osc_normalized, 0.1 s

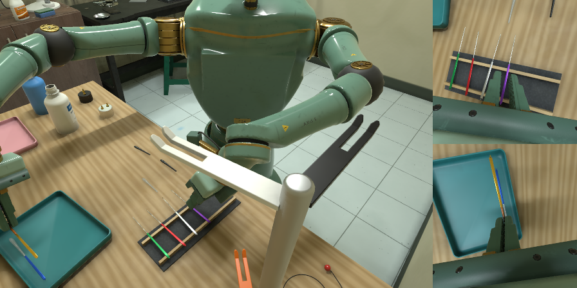R 701 -468 81, 31 10 -95, 82 -54 21, 3. L 608 -119 45, -8 -48 -87, -73 62 -27, 15. Camera 984 -58 534, -76 -3 -65, -4 100 0

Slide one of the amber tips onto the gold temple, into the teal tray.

[-0.003, 0.005, -0.100, 0.000, 0.000, 0.000, 1.00, 0.001, -0.003, -0.042, 0.000, 0.000, 0.000, 0.88]
